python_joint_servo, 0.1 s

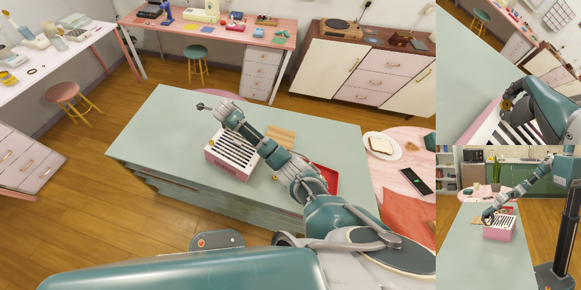R joints 38 19 -46 86 6 -84 63, 622 -91 132, 0 0 -100, 92 -39 0, 22, tips 15 25 125, 24 62 126, 6 62 126, -10 40 66, -21 39 59. Torso joints 832. Base. Head -5 58. Camera 123 -9 739, 53 -4 -85, -9 -100 0
arm.servo_j([0.661, 0.336, -0.803, 1.500, 0.105, -1.463, 1.107])
arm.gripper.move(0.022)
arm.move_thumb(0.015, 0.025, 0.125)
arm.move_index(0.024, 0.062, 0.126)
arm.move_middle(0.006, 0.062, 0.126)
arm.move_ring(-0.010, 0.040, 0.066)
arm.move_little(-0.021, 0.039, 0.059)
torso.move(0.832)
base.move(0.000, 0.000, 0.000)
head.move(-0.086, 1.012)

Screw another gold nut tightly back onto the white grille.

arm.servo_j([0.659, 0.336, -0.802, 1.502, 0.105, -1.463, 1.110])
arm.gripper.move(0.019)
arm.move_thumb(0.015, 0.025, 0.124)
arm.move_index(0.024, 0.057, 0.126)
arm.move_middle(0.006, 0.060, 0.125)
arm.move_little(-0.021, 0.039, 0.060)
head.move(-0.084, 1.009)
